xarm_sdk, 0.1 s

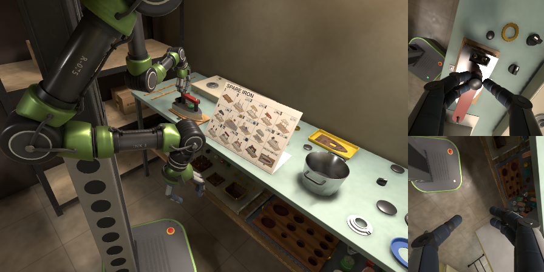R 161 -217 152, 31 1 -95, 95 4 31, 49, tips 0 -34 146, 12 32 147, -12 32 147. L 344 553 146, 0 0 -100, 76 65 1, 21, tips 0 21 145, 12 -17 147, -12 -16 147. Base. Camera 13 -731 775, 28 76 -59, 95 -31 4
right.set_servo_cartesian([160.8, -217.0, 151.9, 162.1, 0.1, 92.3])
right.set_gripper_position(332)
right.move_thumb(0.0, -33.9, 145.8)
right.move_index(11.5, 32.5, 146.7)
right.move_middle(-11.5, 32.5, 146.7)
left.set_servo_cartesian([343.7, 553.2, 145.6, 179.7, -0.1, 130.7])
left.set_gripper_position(139)
left.move_thumb(0.0, 21.0, 145.1)
left.move_index(11.5, -17.3, 146.6)
left.move_middle(-11.5, -16.2, 146.8)
base.move(0.0, 0.0, 0.0)

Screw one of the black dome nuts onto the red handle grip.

right.set_servo_cartesian([160.9, -216.7, 152.0, 162.1, 0.2, 92.3])
right.set_gripper_position(334)
right.move_thumb(0.0, -34.2, 145.9)
right.move_index(11.5, 32.8, 146.7)
right.move_middle(-11.5, 32.8, 146.7)
left.set_servo_cartesian([343.7, 553.8, 145.1, 180.0, -0.5, 115.7])
left.set_gripper_position(4)
left.move_thumb(0.0, 9.0, 140.1)
left.move_index(11.5, -7.3, 142.6)
left.move_middle(-11.5, -6.2, 142.8)
base.move(0.0, 0.2, 0.0)
